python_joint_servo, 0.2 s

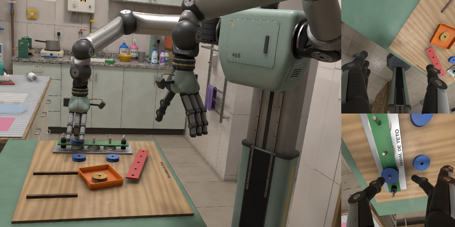R joints 94 59 -117 84 -67 4 64, 529 -455 88, 0 0 -100, 63 78 0, 60, tips 0 -40 145, 23 95 135, 0 38 147, -23 96 135. L joints 117 15 -118 95 -68 24 -102, 541 62 263, 0 0 -100, 0 -100 0, 126, tips 0 76 145, 23 -74 147, 0 -74 147, -23 -74 147. Torso joints 874. Base. Camera 1247 708 527, -70 -67 -24, -71 70 9
right.servo_j([1.640, 1.038, -2.038, 1.473, -1.164, 0.064, 1.122])
right.gripper.move(0.060)
right.move_thumb(0.000, -0.040, 0.145)
right.move_index(0.023, 0.095, 0.135)
right.move_middle(0.000, 0.038, 0.147)
right.move_ring(-0.023, 0.096, 0.135)
left.servo_j([2.047, 0.257, -2.056, 1.655, -1.179, 0.426, -1.772])
left.gripper.move(0.126)
left.move_thumb(0.000, 0.076, 0.145)
left.move_index(0.023, -0.074, 0.147)
left.move_middle(0.000, -0.074, 0.147)
left.move_ring(-0.023, -0.074, 0.147)
torso.move(0.874)
base.move(0.000, 0.000, 0.000)

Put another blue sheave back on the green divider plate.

right.servo_j([1.616, 0.939, -2.013, 1.447, -1.168, 0.067, 1.372])
right.gripper.move(0.061)
right.move_index(0.023, 0.104, 0.128)
right.move_middle(0.000, 0.039, 0.147)
right.move_ring(-0.023, 0.101, 0.131)
left.servo_j([2.048, 0.257, -2.056, 1.654, -1.179, 0.428, -1.774])
torso.move(0.873)
